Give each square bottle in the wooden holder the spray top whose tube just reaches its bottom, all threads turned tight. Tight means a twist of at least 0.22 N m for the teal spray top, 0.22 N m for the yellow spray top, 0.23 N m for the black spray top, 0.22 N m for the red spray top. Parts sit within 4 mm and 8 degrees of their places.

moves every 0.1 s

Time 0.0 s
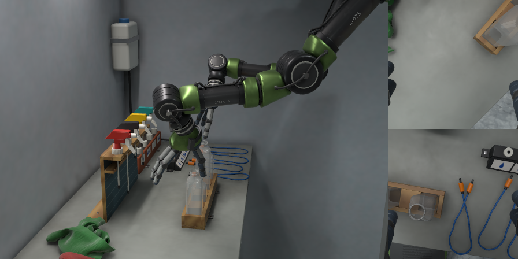C516 R507626689471596501488495599126t500425646i512574647m488574647e605569686 L488626571484597516589508544126t500575645i512426647m488426647e566552563

R501499500t500501500i500499500m500499500 L501499500
R496486485494496504500t500509500i500491500m500491500 L504499499503498502500
R487465463486489511500t500512500i500488500m500488500 L507499497508494506500
R480446443481484517500t500511499i500489499m500489499 L514500493514489510500
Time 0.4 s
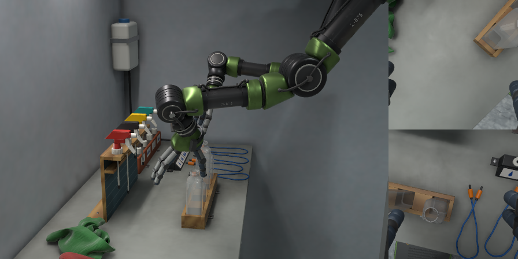C516 R504620682466593491482503598111t500435646i512563647m488563647e605569686 L489626571480596520588508548126t500575645i512426647m488426647e568554562

R477436432481482519500t500510499i500490499m500490499 L521501487518484512500
R478441434488487516500t500511500i500489500m500489500 L533504480522479511500
R481454442497494511500t500512500i500488500m500488500 L546505474525474509500
R483469457506504506500t500512500i500488500m500488500 L562507471528469506500
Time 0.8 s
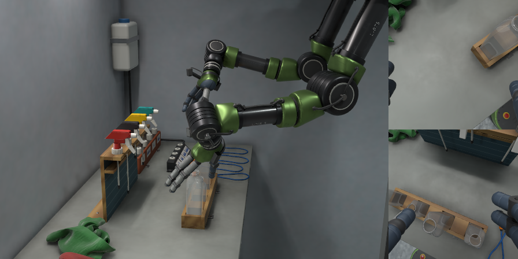C516 R496602661453585476468509594084t500449645i512550647m488550647e603569683 L500628564462585536572503569126t500575645i512426647m488426647e587565558

R486478472512513503500t500512500i500488500m500488500 L576507471531464503500
R489478484513520503500t500512500i500488500m500488500 L588505475534460501500
R493472492509523505500t500512500i500488500m500488500 L596502482537456498500
R498466496503521506500t500503500i500498500m500498500 L596497492539453497500
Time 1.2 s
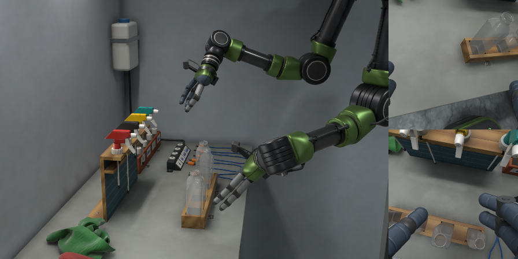C516 R492595656447585497489496599055t500463646i512536647m488536647e603569678 L527629556443570544535472589126t500575645i512426647m488426647e617574563

R502463497497517506500t500510498i500492499m500492499 L592492501541452496500
R503469498495511505500t500502500i500499500m500499500 L581486509542451496500
R502481499t500510498i500492499m500492499 L569480514542452497500
Rt500500501i500498501m500498501 L554477514541453499500
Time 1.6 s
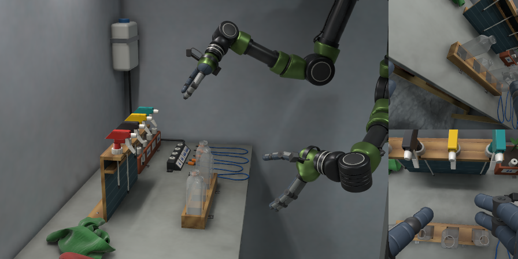C516 R493586655443582501501500600043t500470644i512531646m488531646e605570677 L553624558423553536487432572126t500575645i512426647m488426647e639571587

Rt500506500i500495500m500495500 L542475513539456501500
Rt500497501i500501500m500501500 L531476509535461502500
Ri500501500m500501500 L523478505530466503500
L515483502522475503500
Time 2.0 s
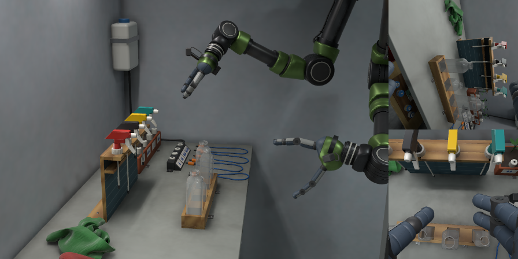C516 R492585655443582501501500600044t500469645i512530646m488530646e605570677 L562617560412542520466413535126t500575645i512426647m488426647e641562612

L509490500
hold
hold
hold
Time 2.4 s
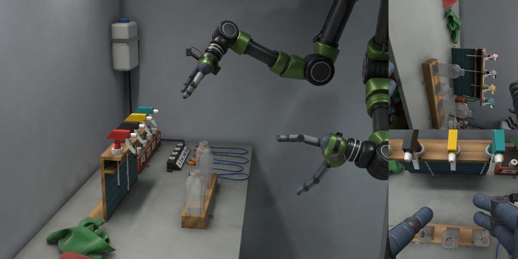C516 R492585655443582501501500600046t500468645i512531646m488531646e605570677 L564614560409539513464409521126t500575645i512426647m488426647e639559618

L501500500
hold
hold
R502499500
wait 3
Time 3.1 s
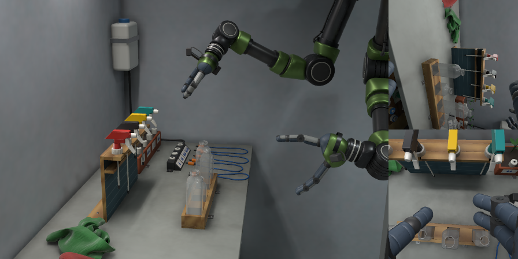C516 R493585655443582501501500600046t500468645i512531646m488531646e606570677 L564614560409539513464409521126t500575645i512426647m488426647e639559618

B501500499
B509503494
R501499500 B523508487
B535513480
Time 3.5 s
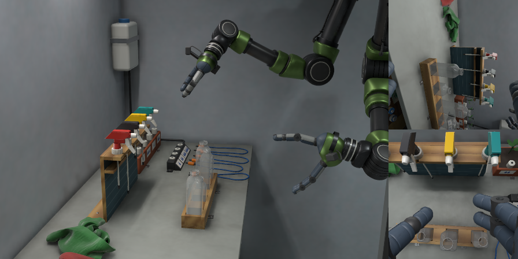C516 R491584658442582502503500600046t500468645i512531646m488531646e602570677 L560614561409538514465409522126t500575645i512426647m488426647e634559617

B541514477
B538513478
B529510483
B514505492
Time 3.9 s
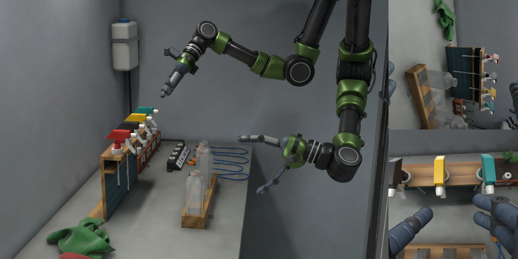C516 R474586662444582505509500600046t500468645i512531646m488531646e589570675 L538615562410540520465409524126t500575645i512426647m488426647e618559613

hold
hold
hold
hold
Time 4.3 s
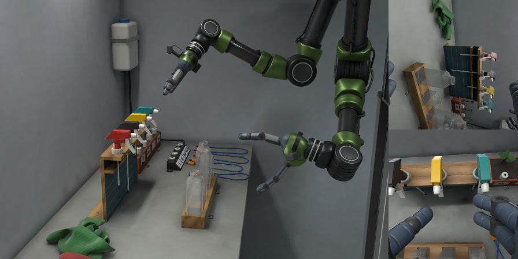C516 R477584664443582505510500600046t500468645i512531646m488531646e590570676 L539614563410538520467409524126t500575645i512426647m488426647e616559614

hold
hold
hold
hold
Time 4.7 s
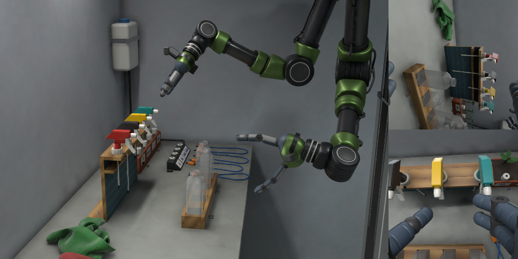C516 R474586663443582505510500600046t500468645i512531646m488531646e589570676 L537615563410539520466409524126t500575645i512426647m488426647e617559613

hold
hold
hold
hold
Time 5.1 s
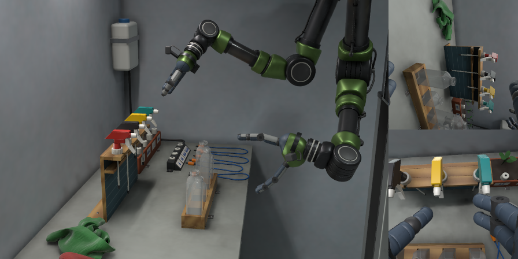C516 R475585663443582505510500600046t500468645i512531646m488531646e589570676 L538614563410539520466409524126t500575645i512426647m488426647e617559614

hold
R490504492500501498500
R481509486500503497500
R470515481500504496500
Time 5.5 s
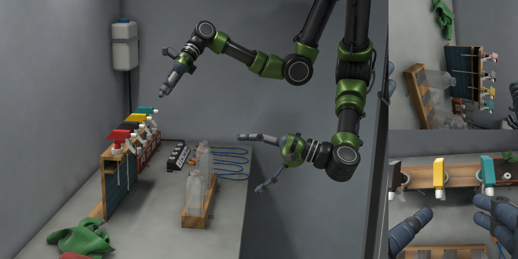C516 R472586662444583506511500599046t500468645i512531646m488531646e586569675 L537614563410539520466409524126t500575645i512426647m488426647e617559613

R463521482500504495500
R461525487
R463525492
R470522497500501499500
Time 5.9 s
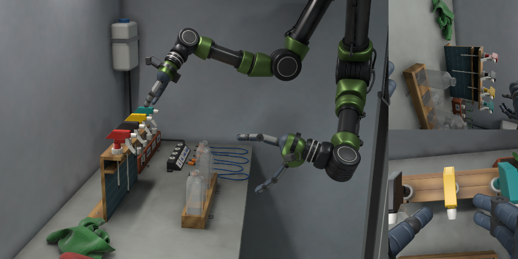C516 R459594657449585508514499599046t500468645i512531646m488531646e575564673 L537614563410539520466409524126t500575645i512426647m488426647e617559613

R479517500
R488510501
hold
hold
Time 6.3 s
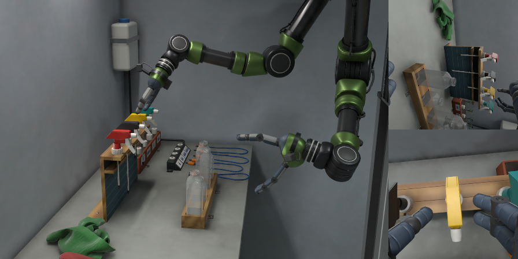C516 R454599657449586508515499599046t500468645i512531646m488531646e570562673 L537614563410539520466409524126t500575645i512426647m488426647e617559614

hold
hold
R498504500t500505500i500495500m500495500
R495509500
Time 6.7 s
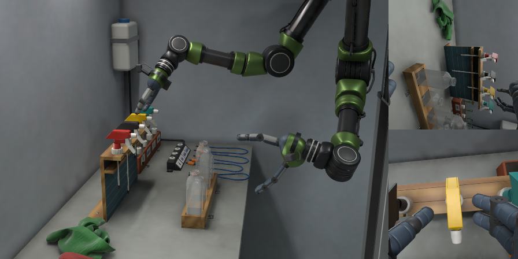C516 R453599657449586508515500599044t500469645i512530646m488530646e570561673 L537614563410539520466409524126t500575645i512426647m488426647e617559614

R492515501t500505500i500495500m500495500
R490518502t500505500i500495500m500495500
R490518502499500501500t500505500i500495500m500495500
R492515501t500505500i500495500m500495500
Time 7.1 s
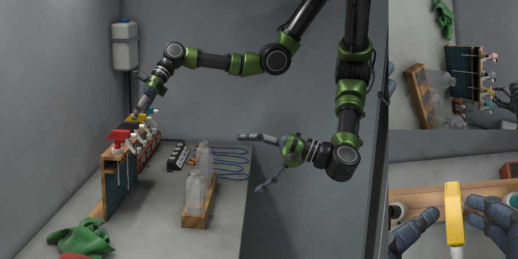C516 R449605658449586508515500599029t500476645i512522646m488522646e567560673 L537614563410539520466409524126t500575645i512426647m488426647e617559614

R496509500t500505500i500495500m500495500
R499504500t500505500i500495500m500495500
Rt500505500i500495500m500495500
Rt500505500i500495500m500495500
